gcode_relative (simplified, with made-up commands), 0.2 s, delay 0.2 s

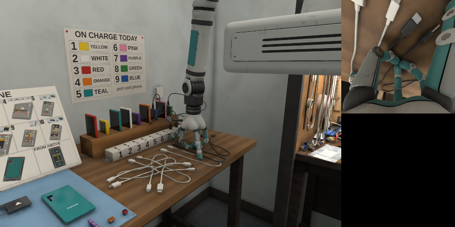R 488 -149 -1, 0 0 -100, -38 -93 0, 4, tips 0 -9 132, 113 -37 129, 7 8 132, -7 8 132, -112 -36 130. Base. Camera -32 560 354, 65 -72 -23, -74 -67 -1

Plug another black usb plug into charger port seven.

G91 G1 X0.0 Y0.0 Z0.0 A0.0 B0.0 C0.0 S0.0
M100 (thumb) 0.0 -1.0 0.0
M100 (middle) -1.3 -1.6 1.0
M100 (ring) 1.2 -1.7 1.1
